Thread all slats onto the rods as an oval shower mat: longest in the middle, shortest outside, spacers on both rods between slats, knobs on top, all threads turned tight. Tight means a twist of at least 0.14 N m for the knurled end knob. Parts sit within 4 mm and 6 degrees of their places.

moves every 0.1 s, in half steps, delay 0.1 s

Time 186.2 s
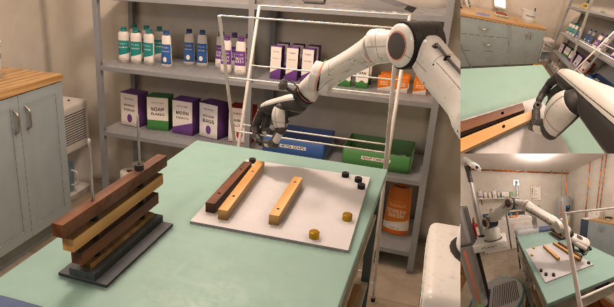C520 R526644661470594484452499588007t525546654i525585656m509564592r486560582l469559574e599548555

R454430430499488498500t500506498i501494498m500500498
R451430426497488500500t500506498i501493497r499501499l500501499
R454432427497488500500i501494497r499501499
R454432427497486500500t501507498i501493497
R451428426497486500500
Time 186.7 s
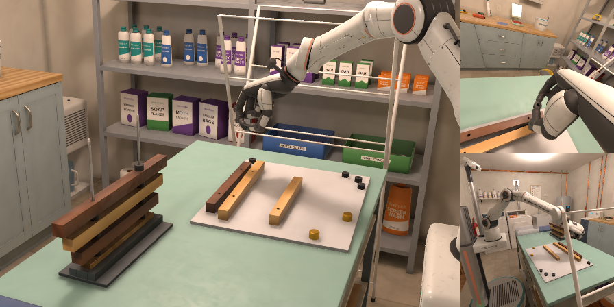C520 R513625642472594481443499582006t524546654i526584656m509564589r485561580l468560573e596532543

R453430428499488498500
R453432428498488501500
R453432428498488501500
R455432428499488498500
R453428425497486500500
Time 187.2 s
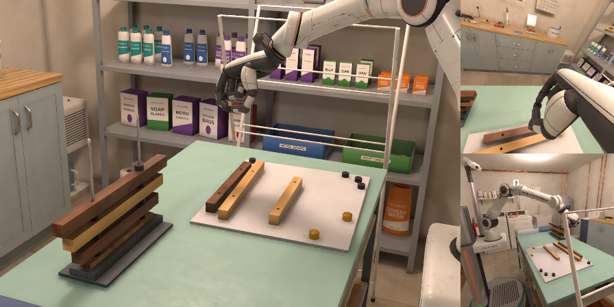C520 R499607623474594479434499576006t524546654i525584656m509564589r485561580l468560573e595522531

R451432426498486501500
R451438426498488501500
R449444420499488498500
R447452417499488498500
R443460415498486501500
